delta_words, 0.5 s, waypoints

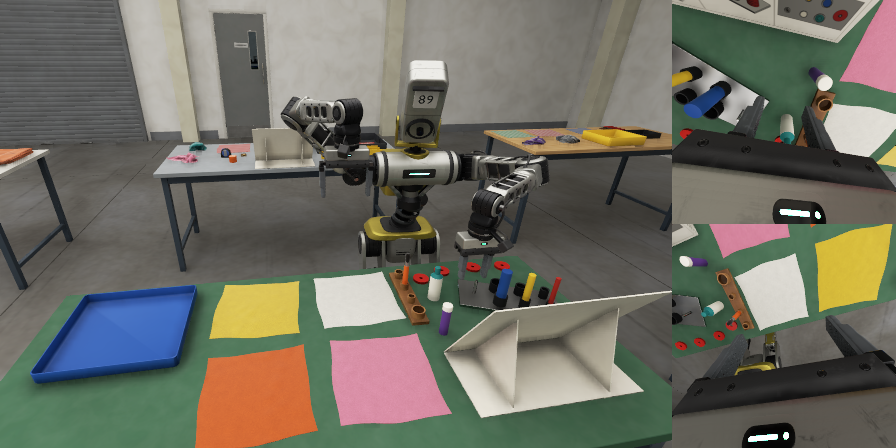R 30 360 922, 0 100 0, -99 0 -11, 110. L 379 560 834, 0 100 0, -99 0 -13, 53. Base. Camera 738, 0 44 90, 100 -1 0

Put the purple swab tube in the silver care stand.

R right 0 tipaway 0 L left 62 down 29 near 37 tipaway 0 B500500500
